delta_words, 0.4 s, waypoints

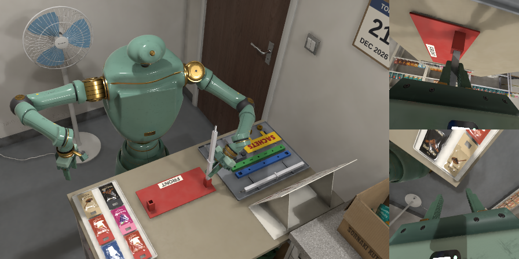R -431 1368 1098, 1 100 0, -16 0 -99, 55. L 162 1444 1186, -62 70 -35, 50 0 -87, 16. Base. Camera 1543, 5 70 71, 100 -7 0

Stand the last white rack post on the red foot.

R right 0 L right 0 tipaway 0 open 20 B500500500
